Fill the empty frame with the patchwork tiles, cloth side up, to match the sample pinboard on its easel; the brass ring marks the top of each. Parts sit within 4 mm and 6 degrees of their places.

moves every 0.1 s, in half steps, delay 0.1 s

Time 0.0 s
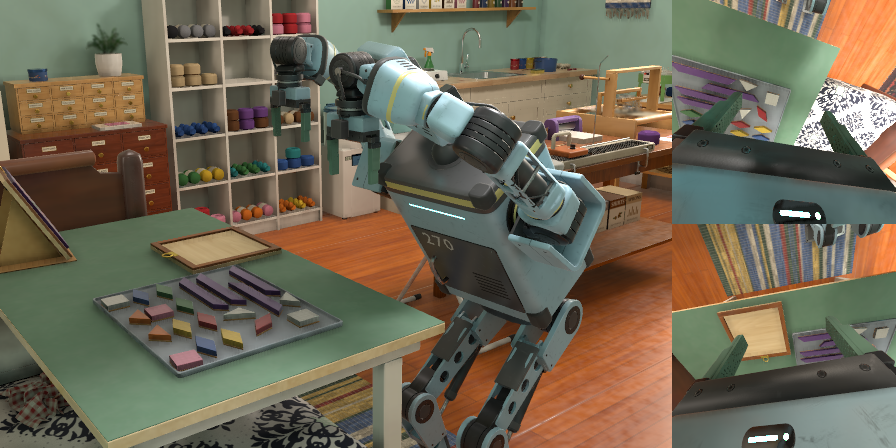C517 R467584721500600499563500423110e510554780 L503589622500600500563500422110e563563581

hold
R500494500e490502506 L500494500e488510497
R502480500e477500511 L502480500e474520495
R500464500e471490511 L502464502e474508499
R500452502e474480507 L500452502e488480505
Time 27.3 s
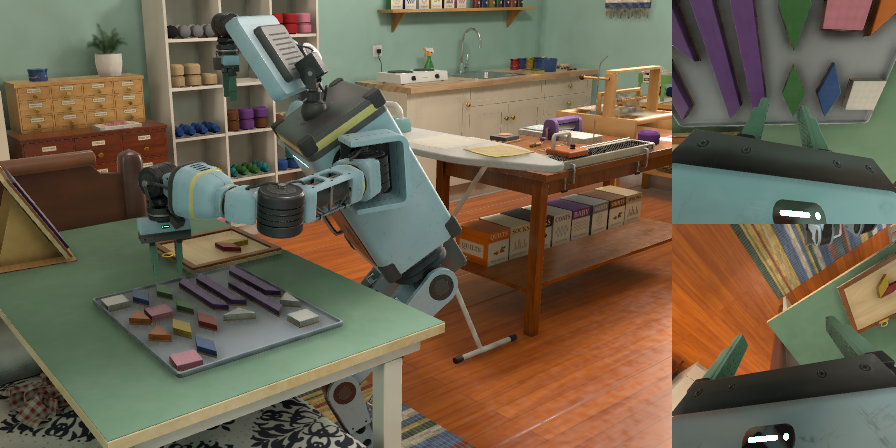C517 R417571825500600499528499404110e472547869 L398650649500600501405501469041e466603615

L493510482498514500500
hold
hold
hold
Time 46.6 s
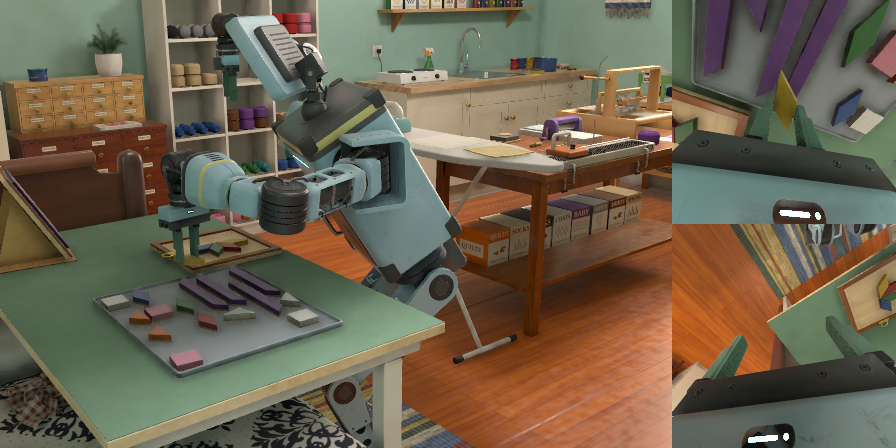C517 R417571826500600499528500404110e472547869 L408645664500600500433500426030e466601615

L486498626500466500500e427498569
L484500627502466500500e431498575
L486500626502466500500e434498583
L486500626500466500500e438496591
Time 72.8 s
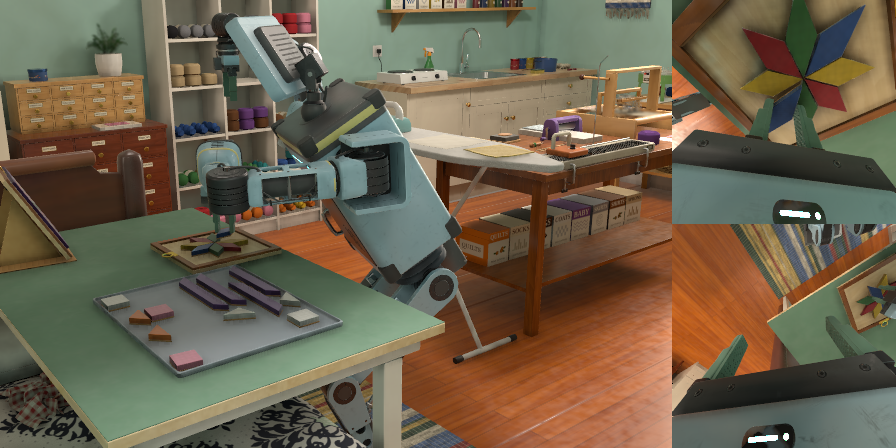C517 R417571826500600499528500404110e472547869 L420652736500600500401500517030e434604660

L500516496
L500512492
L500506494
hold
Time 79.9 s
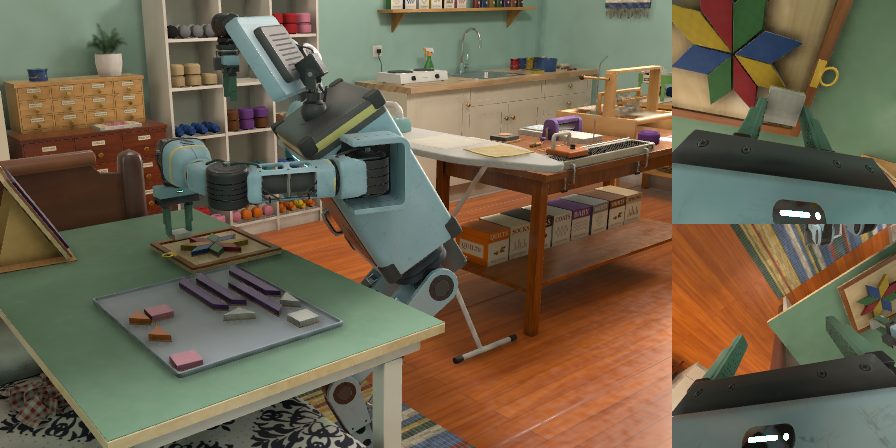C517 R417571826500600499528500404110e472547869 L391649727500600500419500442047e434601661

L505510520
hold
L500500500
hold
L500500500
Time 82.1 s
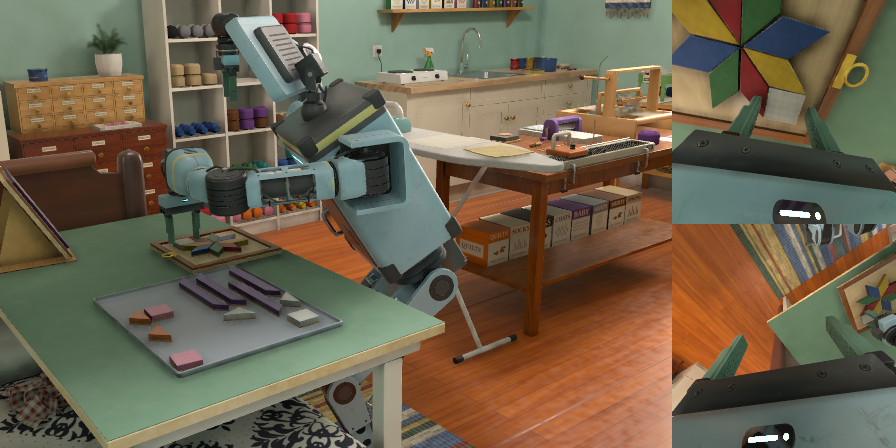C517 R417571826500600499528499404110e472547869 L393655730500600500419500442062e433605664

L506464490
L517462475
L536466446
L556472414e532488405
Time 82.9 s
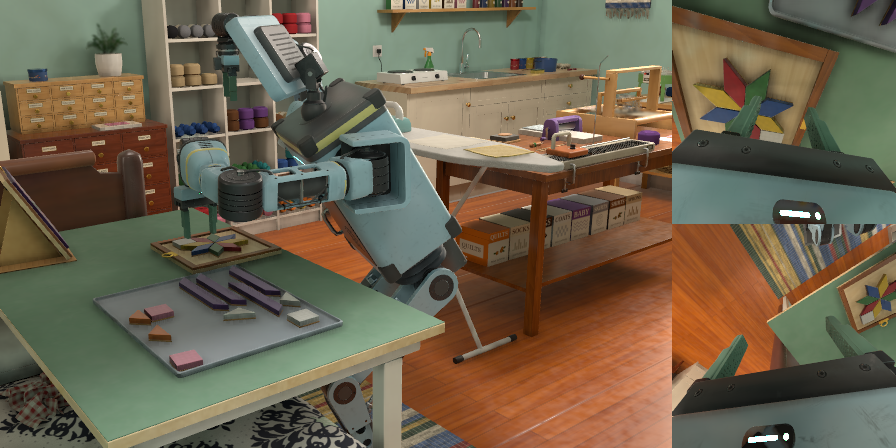C517 R417571825500600499528499404110e472547869 L410645705499600500419500442062e443601639

L575502387
L575502387e600498406
L575500389e612492413
L575500389
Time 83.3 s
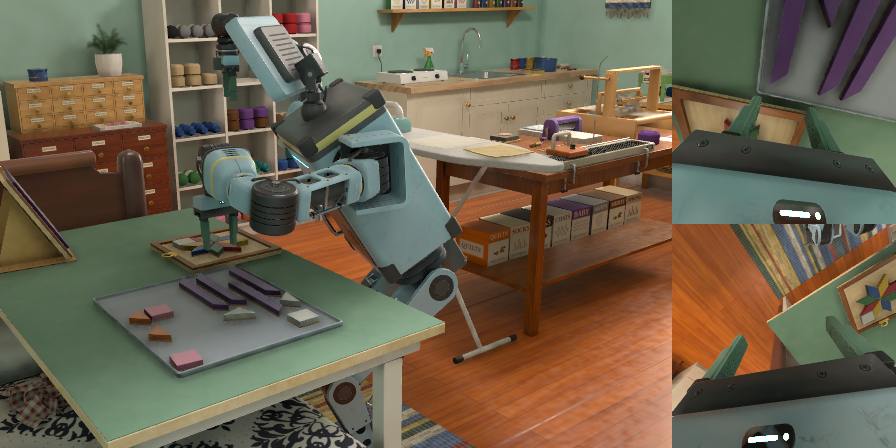C517 R417571825500600499528499404110e472547869 L426645681500600500419500442062e463602618

L575500387
L575502387
L575500389
L575500389
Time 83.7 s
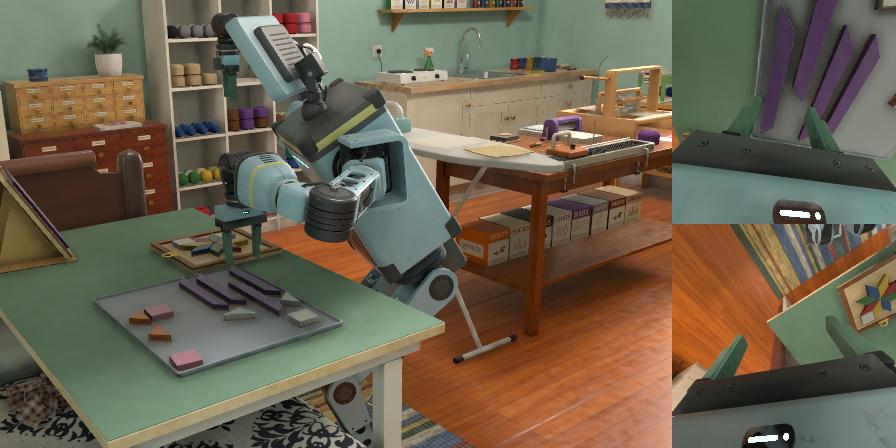C517 R417571825500600499528499404110e472547869 L442645657500600501419500442062e492602603

L575500391
L575500391
L573500389
L573504389e627486526
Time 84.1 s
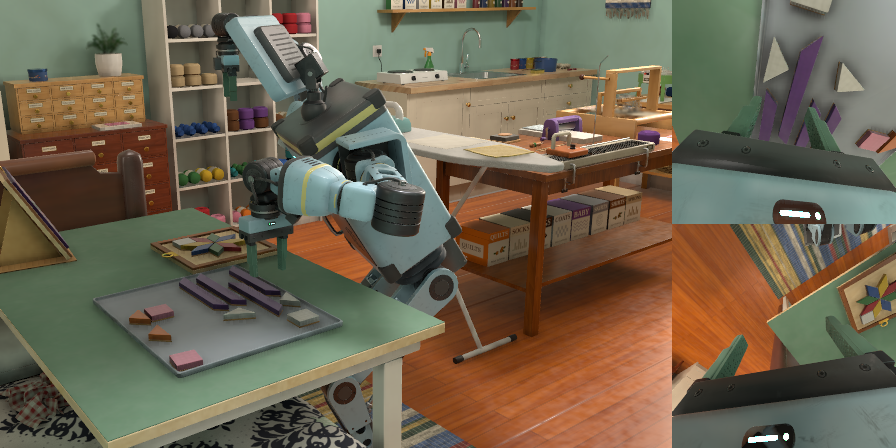C517 R417571825500600499528499404110e472547869 L459645633500600501419500442062e525599600

L569514397
L562530407
L551536426
L534528449
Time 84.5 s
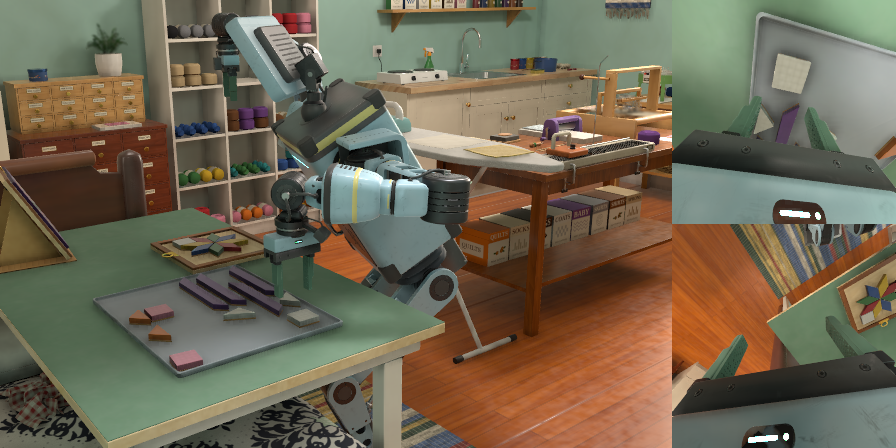C517 R417570826500600499528499404110e472547869 L473649612500600501419500442062e549596607

L517514471
L507506488
hold
hold
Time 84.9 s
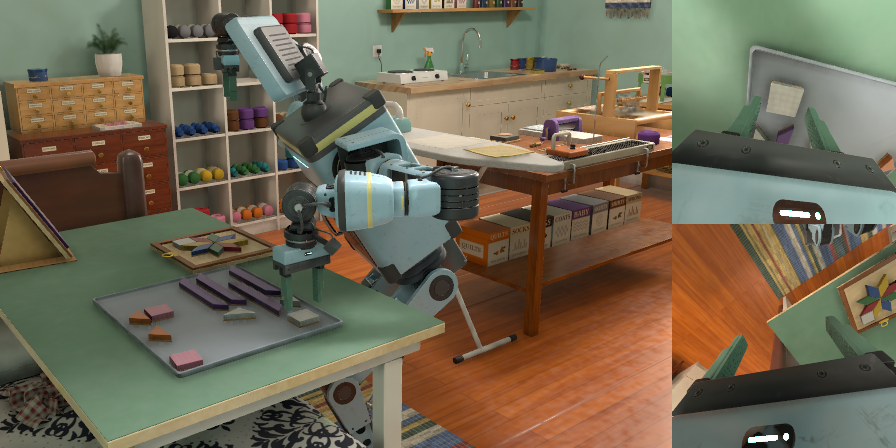C517 R417571826500600499528499404110e472547869 L477652607500600500419500442062e554595610

hold
L498514500
L498528500
L500532500
L500526500
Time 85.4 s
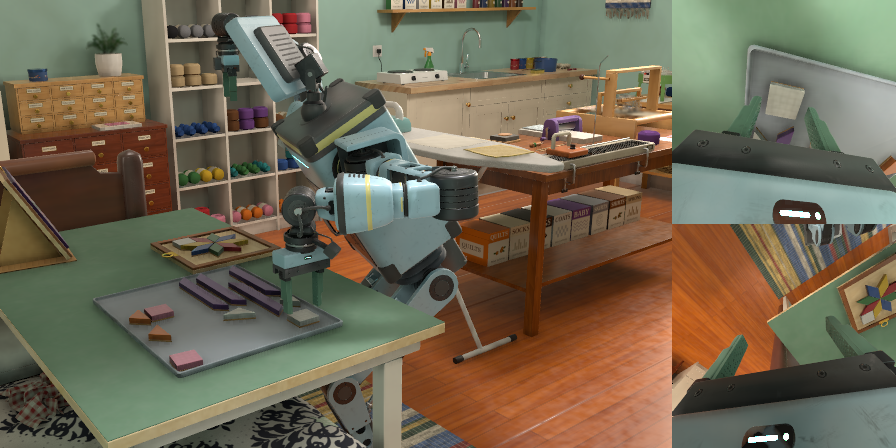C517 R417571826500600499528499404110e472547869 L476655607500600500419500442062e553595610

L502514500
hold
L500500500
hold
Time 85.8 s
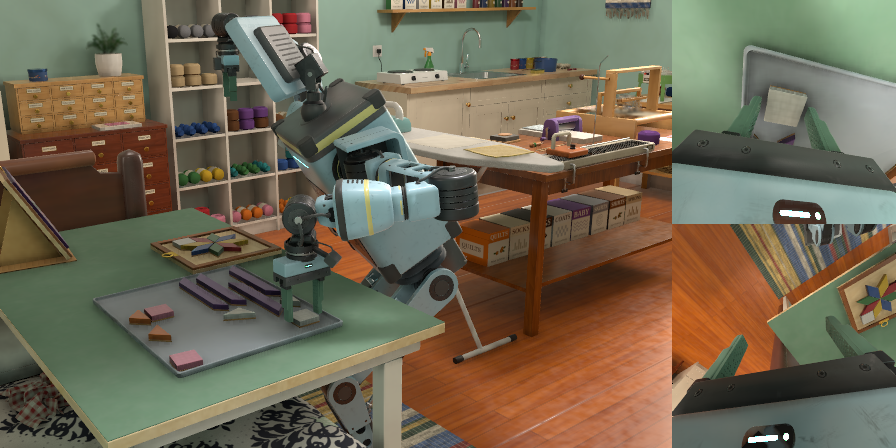C517 R417571826500600499528500404110e472547869 L477658607500600500419500442062e553595610

L500500500500500500483
hold
hold
hold
hold
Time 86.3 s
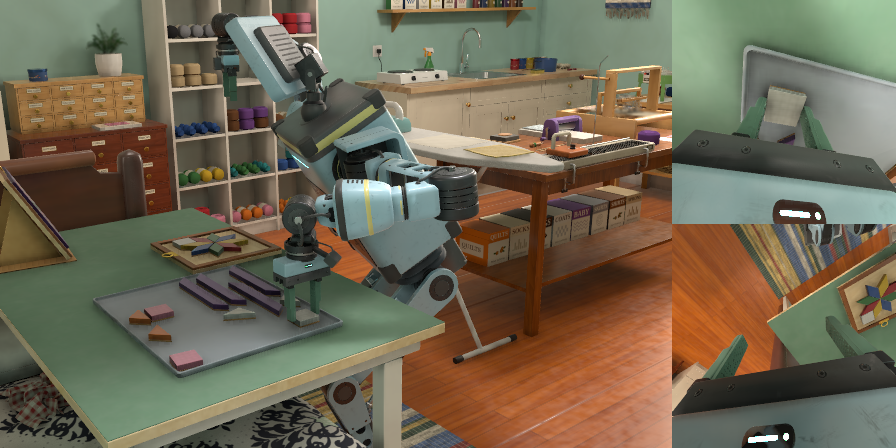C517 R417571826500600499528500404110e472547869 L476658607500600500419500442048e553595610

L500500500500500500496
L500498500
L500482500e500510500
L498466504e500508500
L489462518
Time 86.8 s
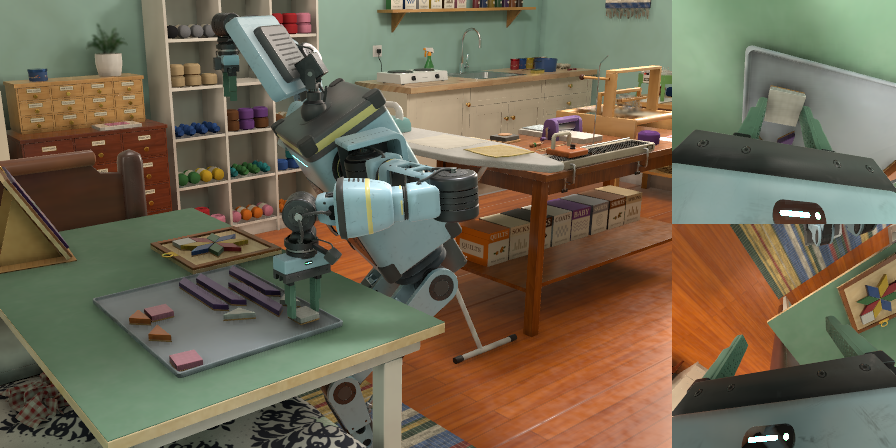C517 R417570825500600499528500404110e472547869 L476656607500600500419500442046e554595610

L478464537
L461458564
L450456588
L445470602
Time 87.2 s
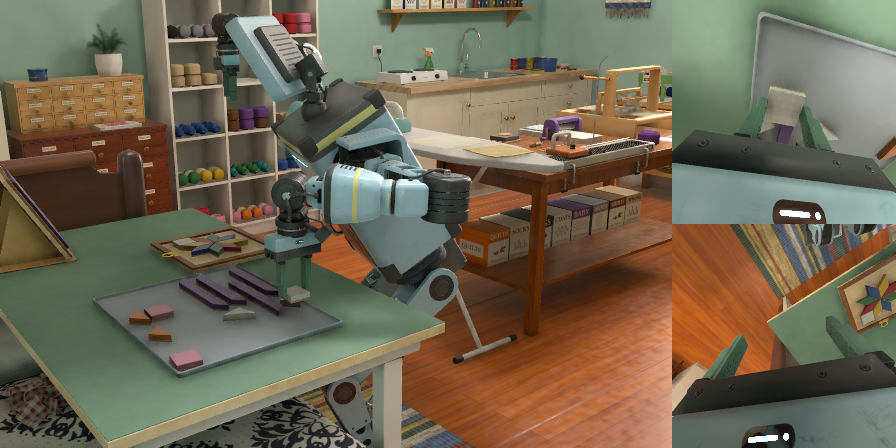C517 R417570825500600499528500404110e472547869 L470647617500600500419500442046e549596607

L445490608
L447500612
L449502612
L451500612e364512494
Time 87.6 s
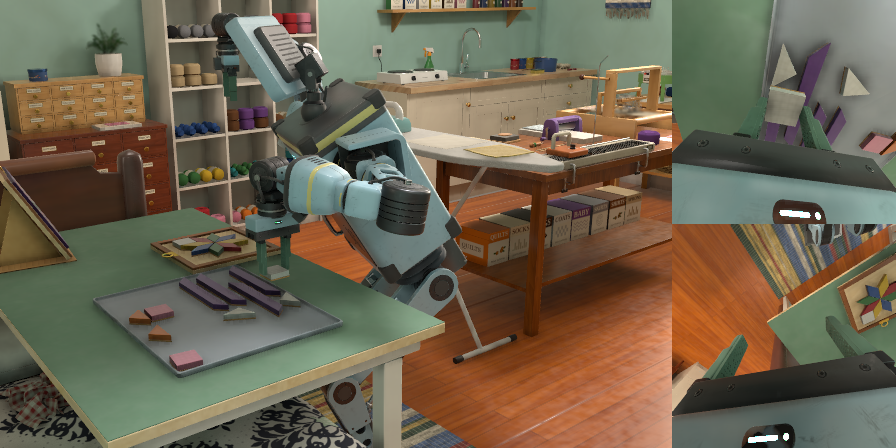C517 R417570825500600500528500404110e472547869 L459644641500600500419500442046e527599601

L455500614e360506506
L457500616e355504520
L461502616
L463500618
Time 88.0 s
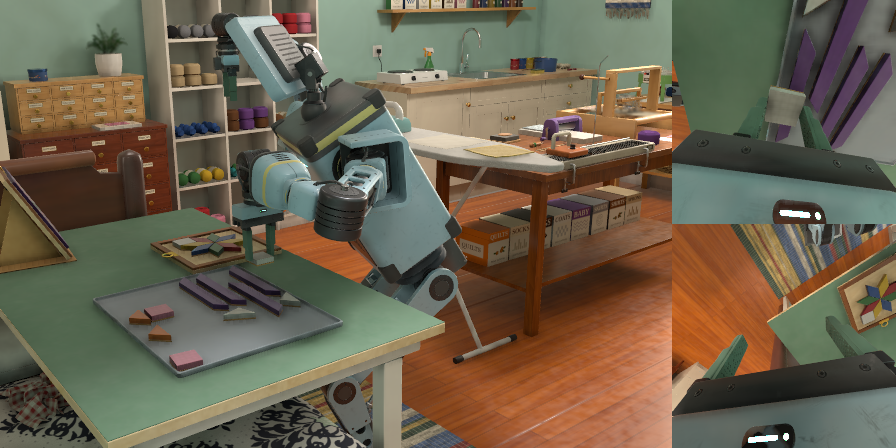C517 R417570825500600500528500404110e472547869 L449645665500600500419500442046e496601602

L465500619
L467500619e370496578
L471500621
L475500621
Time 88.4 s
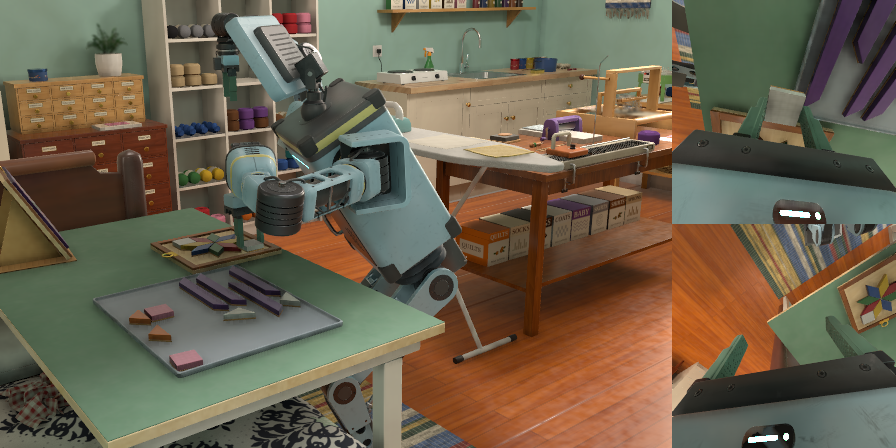C517 R417571825500600500528500404110e472547869 L442645691501600500419500442046e466602615

L477502619
L481514609
L486528595
L491528568
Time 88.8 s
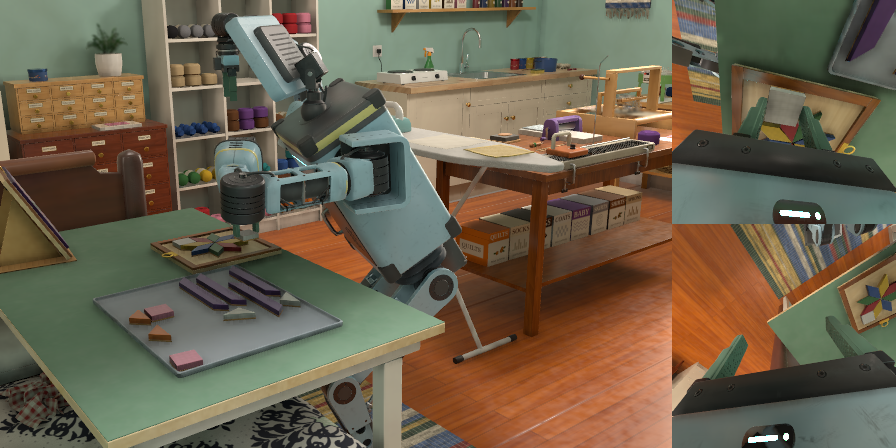C517 R417571826500600500528500404110e472547869 L437647715501600500419500442046e445602637

L494518542e480504537
L495508520
hold
hold
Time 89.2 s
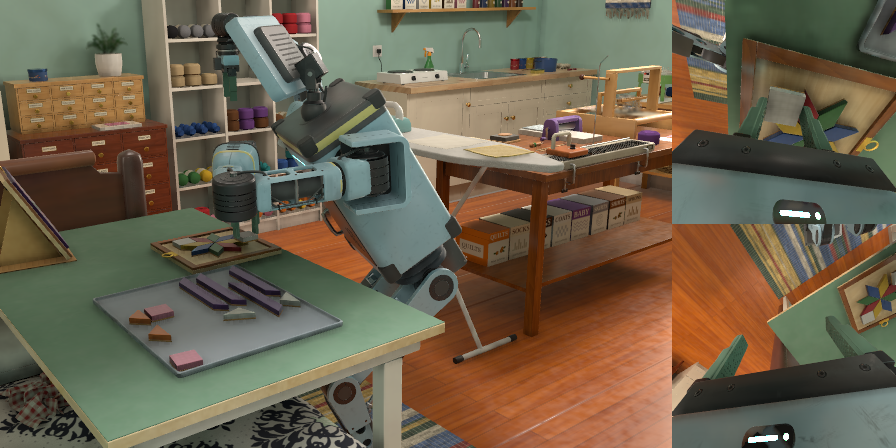C517 R417571826500600499528500404110e472547869 L436650724500600500419500442046e439603647

hold
hold
L500508498
L500516498
L500520498
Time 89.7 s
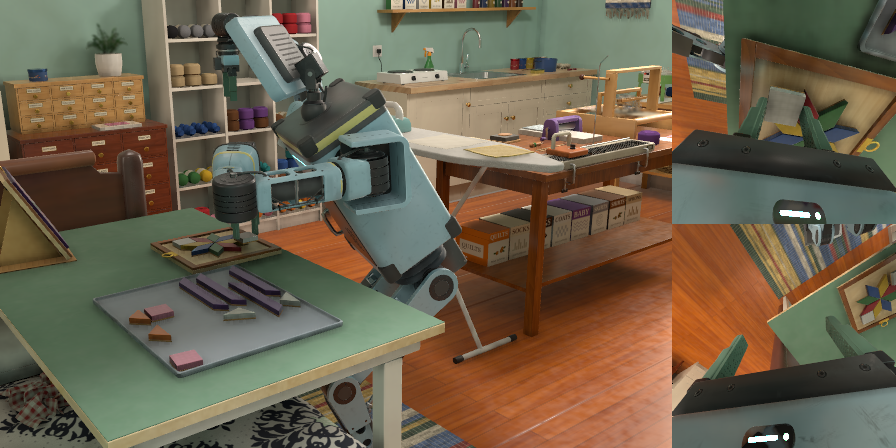C517 R417571826500600499528499404110e472547869 L436651723500600500419500442046e439604646

L498518500
L498516502
L498512502
hold
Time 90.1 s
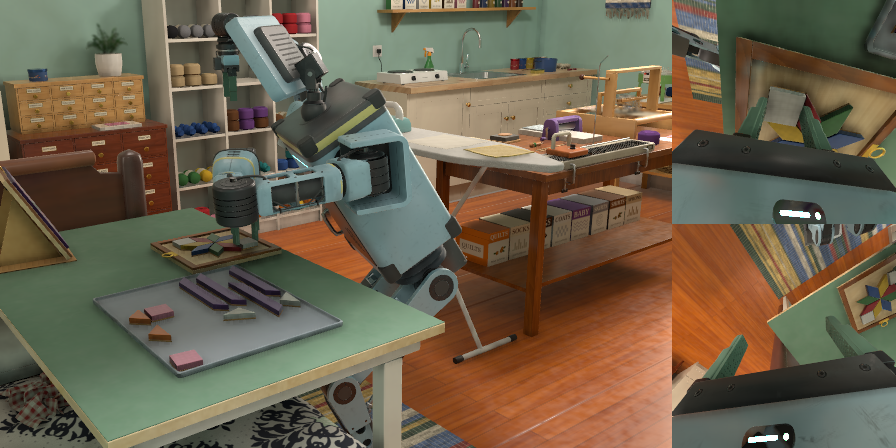C517 R417571826500600499528499404110e472547869 L435655723501600500419500442046e440606646

hold
hold
L500500500500500500515
hold
hold
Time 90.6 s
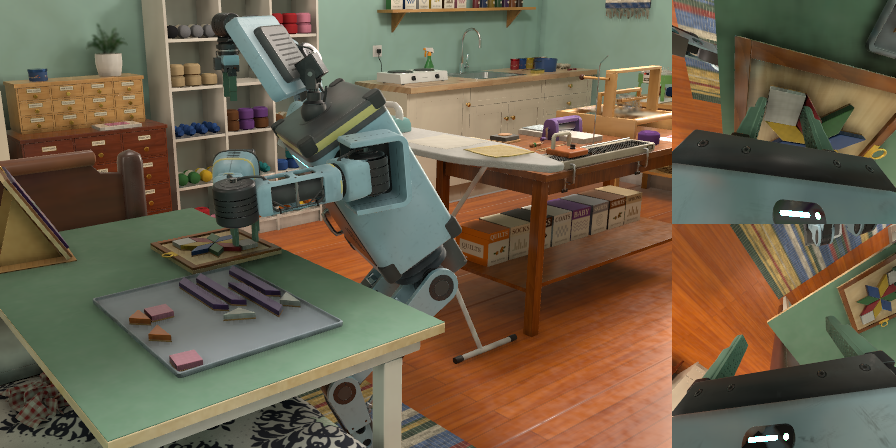C517 R417571826500600499528499404110e472547869 L435655723500600500419500442056e440607646

hold
L500490500
L500476500
L496466490500496500500
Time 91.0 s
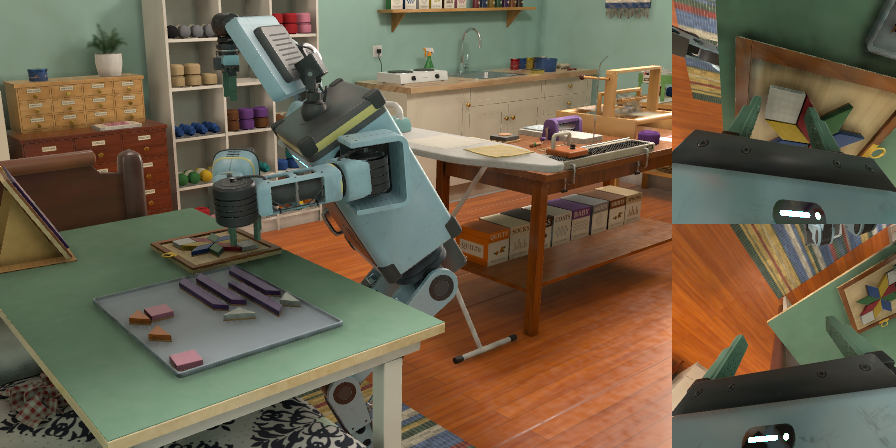C517 R417571825500600499528499404110e472547869 L435654723500600500419500442061e440606646

L491464472500488500500
L481466443500476500500
L470472413500464500500
L463480392500456500500
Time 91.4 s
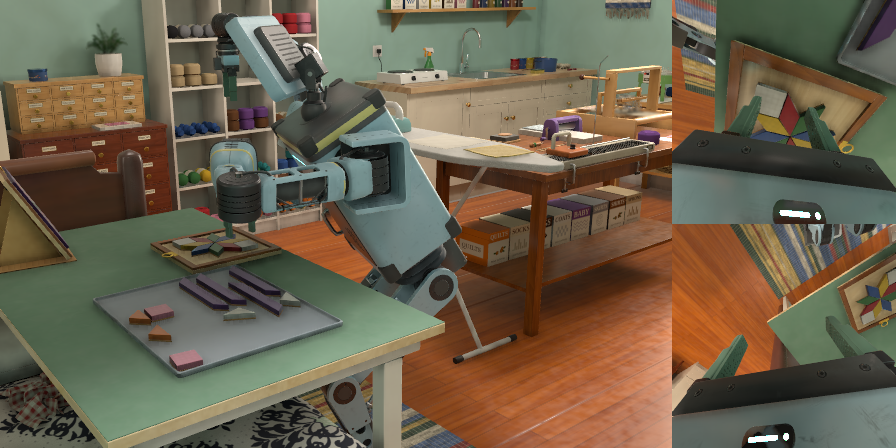C517 R417571826500600499528499404110e472547869 L432646715500600500427500432061e442602641

L461492384500454500500e568494413
L461498382500452500500e572494421
L461500382498452500500
L461500384498452500500
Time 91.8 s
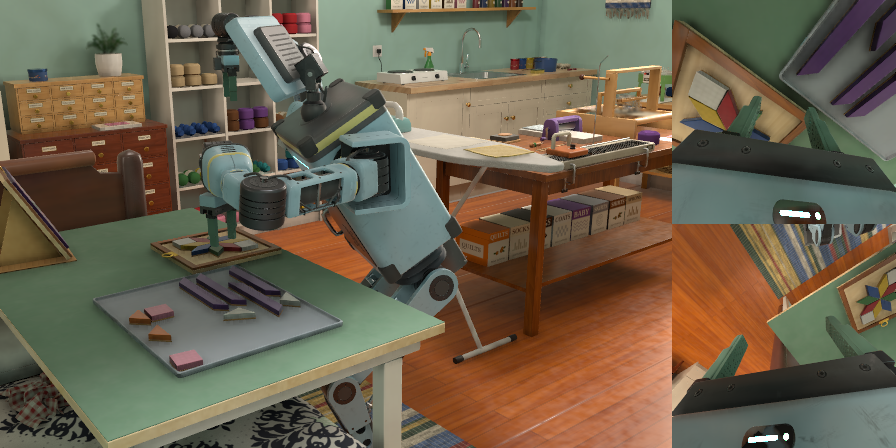C517 R417570825500600499528499404110e472547869 L424645690500600501455501411061e457601623

L461502384498452500500
L459500382500452500500
L459500384500454500500
L459500384498452500500e537494478
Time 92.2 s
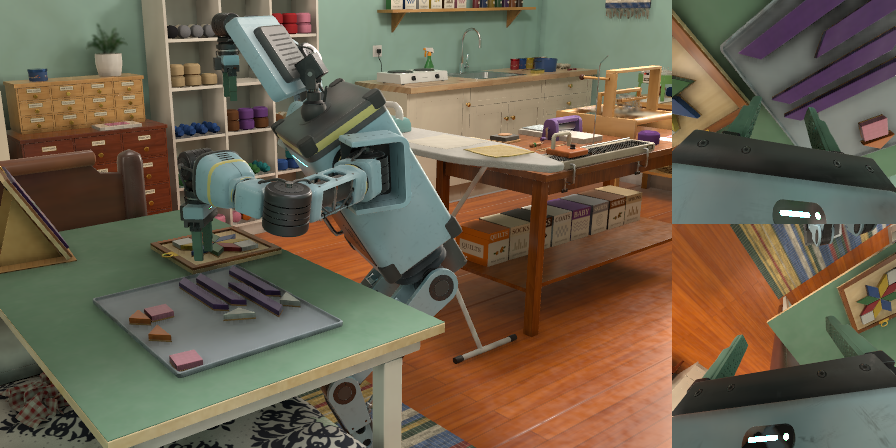C517 R417571826500600499528499404110e472547869 L415645664501600501489501401061e470602613

L459498384498452502500e533492481
L459500384500452502500e525496487
L461506384500452500500e514500493
L463518390498456500500e504504498
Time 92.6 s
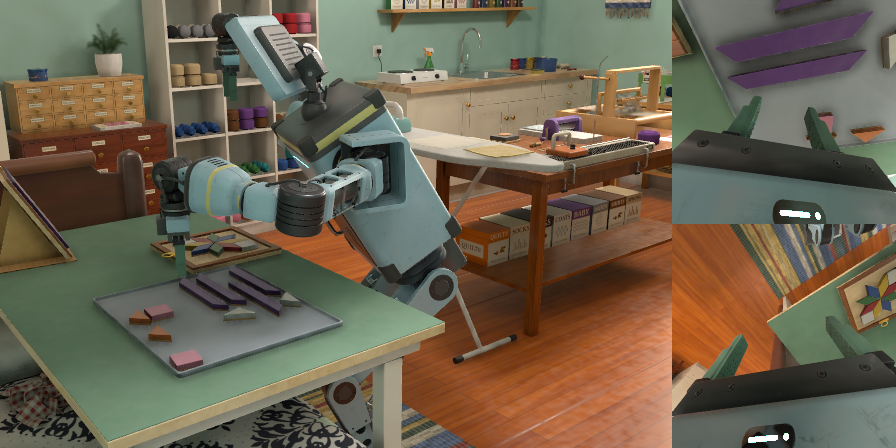C517 R417570826500600499528499404110e472547869 L407645639500600501525501403061e477601609

L466532402498462502500e500508500
L471534423498468502500
L480526447498478500500
L487514473498488500500
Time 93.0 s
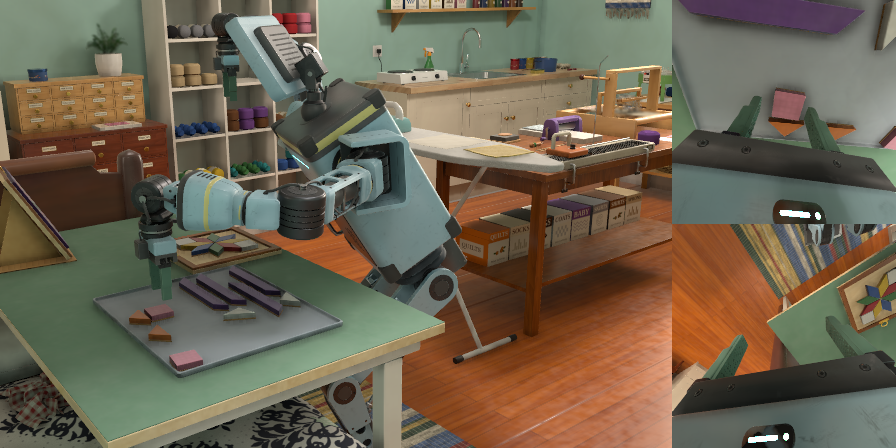C517 R417571825500600499528500404110e472547869 L400651619500600500550500414061e477602609

L494506492
hold
hold
hold
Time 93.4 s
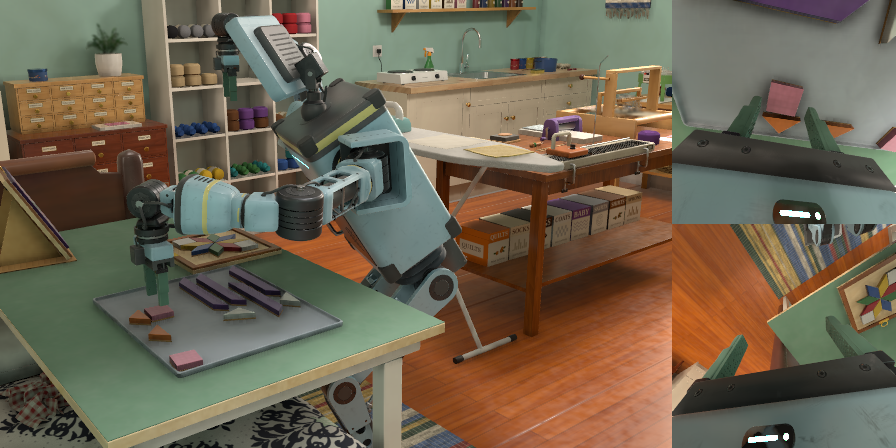C517 R417571826500600499528499404110e472547869 L399652617500600500553500415061e476603609

L500516500
L500530500
L500534500
L500526500
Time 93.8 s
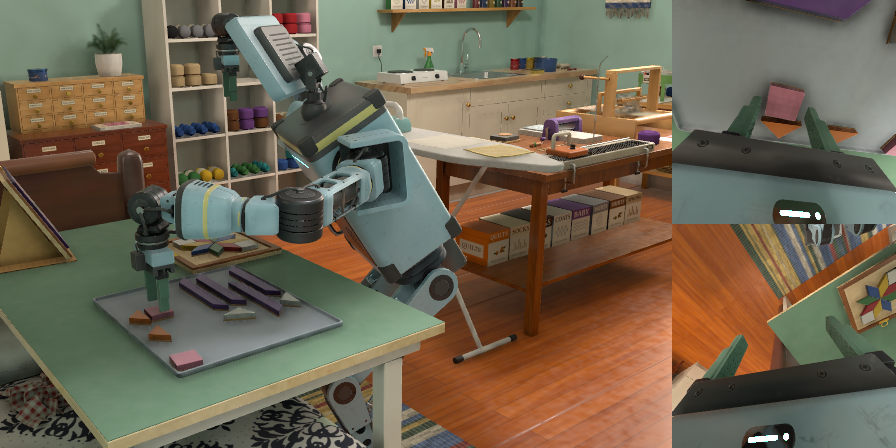C517 R417571826500600499528500404110e472547869 L399656617500600499553499415061e476604609

L500514502
hold
L500500500
hold
L500500500502500500483
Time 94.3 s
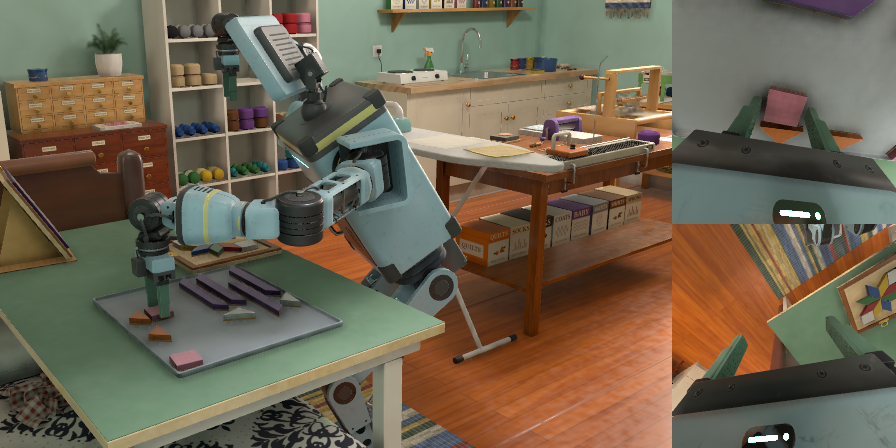C517 R417571826500600499528499404110e472547869 L399659617500600499553499415061e476606609

hold
hold
hold
hold
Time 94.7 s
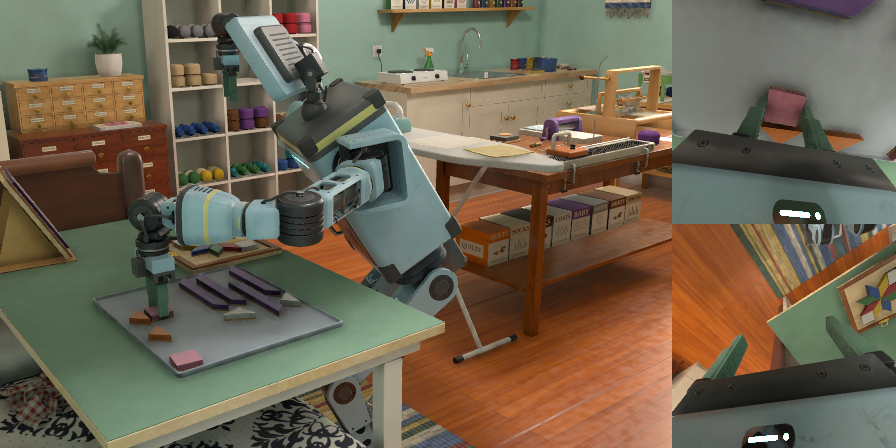C517 R417571826500600499528500404110e472547869 L399659617500600500553500415047e476606609

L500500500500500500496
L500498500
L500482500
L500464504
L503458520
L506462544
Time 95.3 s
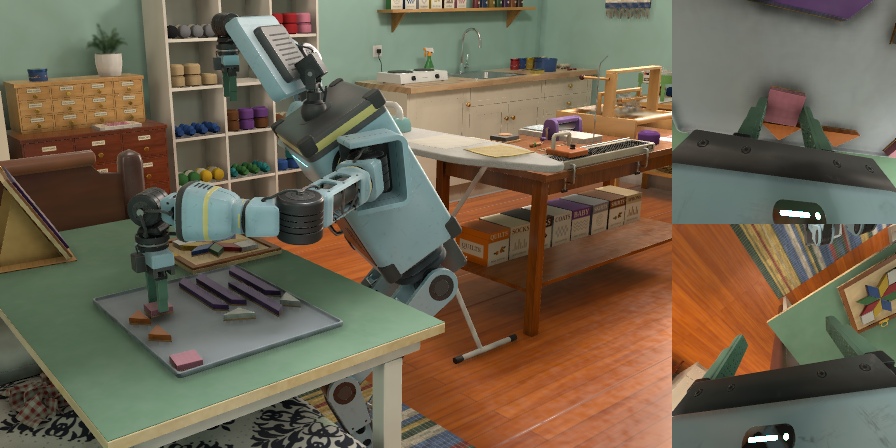C517 R417571825500600499528500404110e472547869 L399655618500600500553500415046e476604609

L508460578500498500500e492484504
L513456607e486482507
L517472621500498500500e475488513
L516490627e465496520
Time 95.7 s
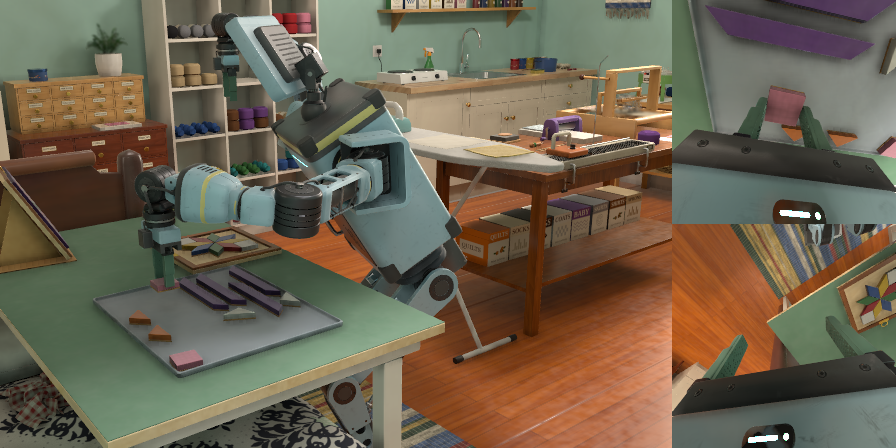C517 R417570825500600499528500404110e472547869 L401646633500600500554500416046e475601610

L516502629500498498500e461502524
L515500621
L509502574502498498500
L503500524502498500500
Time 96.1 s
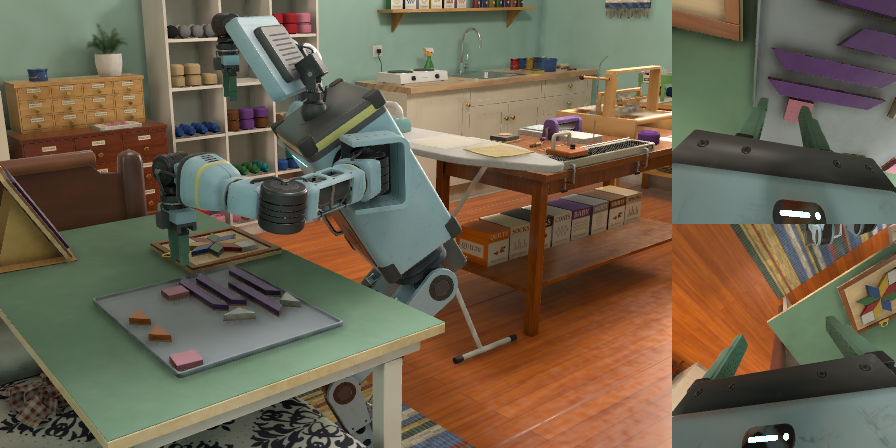C517 R417571825500600499528500404110e472547869 L404645657500600499555500416043e466601615

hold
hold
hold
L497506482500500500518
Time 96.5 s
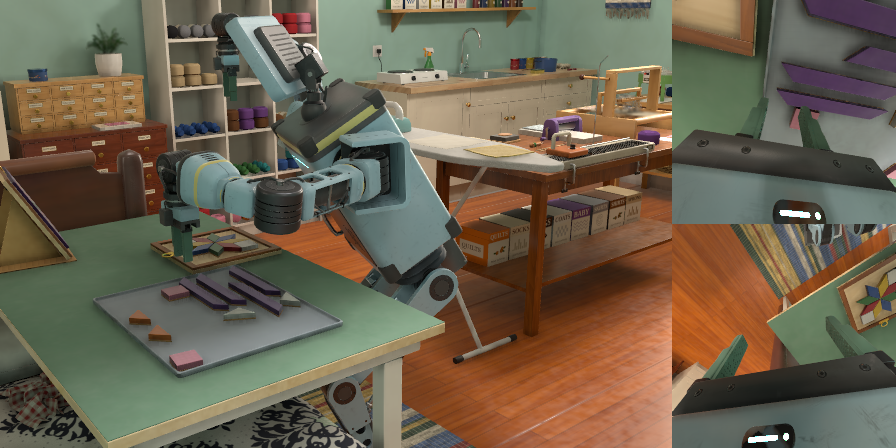C517 R417570825500600499528500404110e472547869 L405645663500600500556500417043e465601616

L496514458500498500500
L493526436
L489532425500498500500
L491528440500498500500
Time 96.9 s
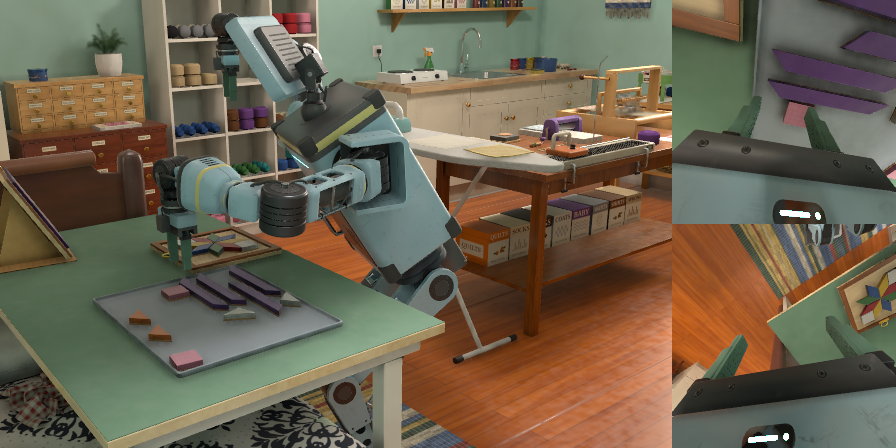C517 R417571826500600499528499404110e472547869 L404648655500600500557500418061e469603613

L494518462
L497508482
L500502494
hold
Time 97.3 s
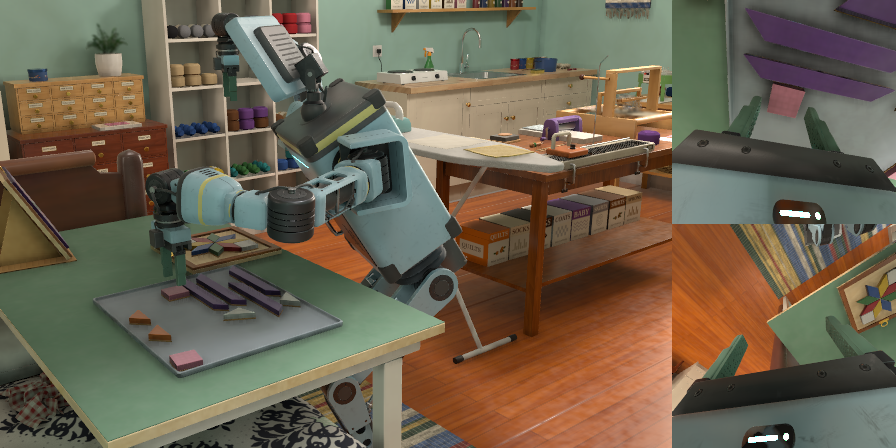C517 R417571826500600499528499404110e472547869 L403652646500600500557500418061e472605611

hold
L500514500500502500500
L498530498500504500500
L498532498
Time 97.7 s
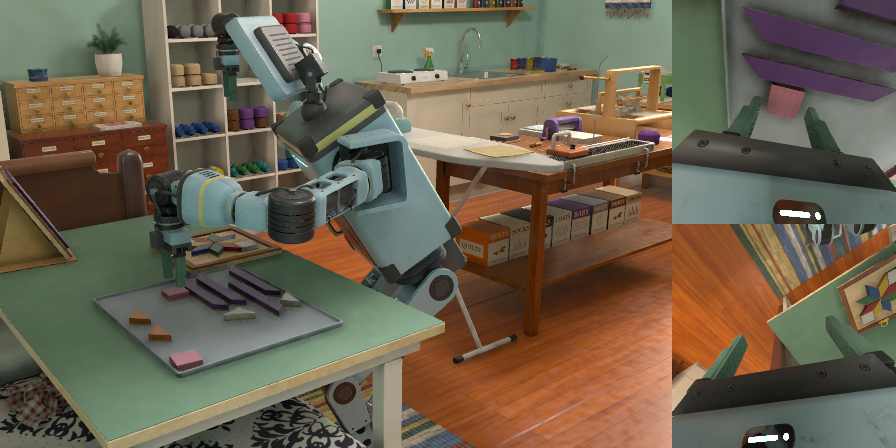C517 R417571826500600499528499404110e472547869 L403654646500600500556500417061e472605611

L500524500500502500500
L500514500
L500506500
hold
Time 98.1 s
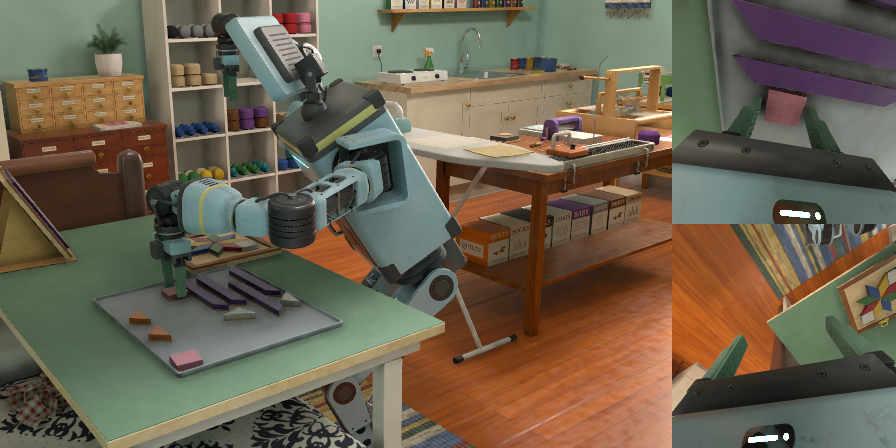C517 R417571826500600499528499404110e472547869 L403659645500600500555500417061e472607612

hold
L500500500500500500483
hold
hold
hold
